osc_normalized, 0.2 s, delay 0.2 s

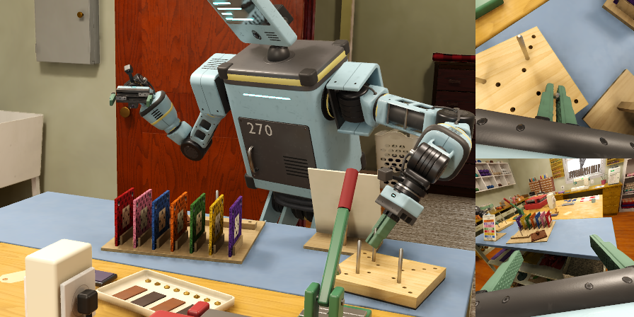R 256 -480 260, 77 62 -16, 63 -78 1, 110. L 529 550 73, 43 -36 -83, -64 -77 0, 6. Base. Camera 1864 1159 548, -79 -58 -20, -60 80 2

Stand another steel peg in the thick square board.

[0.000, 0.000, 0.000, 0.000, 0.000, 0.000, -1.00, 0.000, 0.000, 0.000, 0.000, 0.000, 0.000, 1.00, 0.000, 0.000, 0.000]
